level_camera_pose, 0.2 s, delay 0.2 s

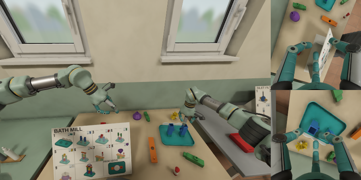R 353 524 450, 5 100 0, -100 5 3, 38, tips 0 -47 146, 15 9 147, -15 8 147. L -137 350 387, 42 90 13, 76 -27 -58, 45, tips 0 49 146, 18 -10 147, -18 -11 146. Base. Head 12 30. Camera 689, 0 50 87, 100 0 0
R588631363505600500400505503038t500500500i500500500m500500500 L466588347542590513576473442045t500500500i500500500m500500500 B500500500 E500500

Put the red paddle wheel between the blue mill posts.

R588630362505600500400505503038 L447590359530595512595470502045
